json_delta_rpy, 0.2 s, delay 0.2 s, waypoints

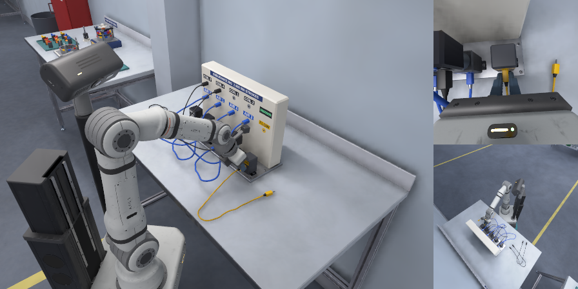R 357 348 51, 35 34 -87, 70 -71 1, 13. Base. Camera 375 -575 811, -9 81 -58, 99 12 0

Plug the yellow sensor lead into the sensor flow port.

{"arm": {"position": {"x": -7.3, "y": -23.7, "z": 39.0}, "rotation": {"roll": 0.0, "pitch": -0.1, "yaw": -0.1}, "grip": 0.26}}
